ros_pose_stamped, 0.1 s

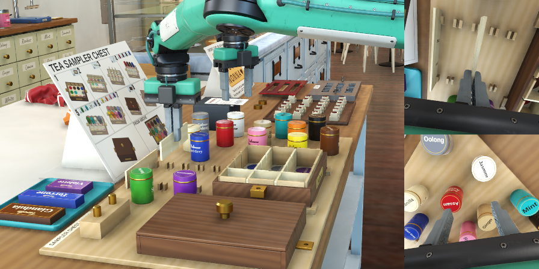R 643 -314 137, 0 1 -100, -61 -79 0, 61. L 695 5 110, 1 -1 -100, -100 -2 -1, 3. Base. Camera 231 1196 451, 31 -92 -26, -95 -31 -3
right_pose: {position: {x: 0.6426, y: -0.3139, z: 0.1369}, orientation: {x: -0.946, y: 0.323, z: 0.003, w: 0.002}}
right_gripper: {position: 0.0615}
left_pose: {position: {x: 0.6954, y: 0.0052, z: 0.1095}, orientation: {x: -0.716, y: 0.698, z: -0.004, w: 0.000}}
left_gripper: {position: 0.0027}
base: {forward: 0.0000, left: 0.0000, turn_left: 0.000}

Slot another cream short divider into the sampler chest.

right_pose: {position: {x: 0.6428, y: -0.3139, z: 0.1370}, orientation: {x: -0.946, y: 0.323, z: 0.003, w: 0.002}}
left_pose: {position: {x: 0.6763, y: 0.0060, z: 0.1235}, orientation: {x: -0.757, y: 0.653, z: -0.003, w: 0.001}}
left_gripper: {position: 0.0000}
base: {forward: 0.0001, left: 0.0002, turn_left: 0.000}
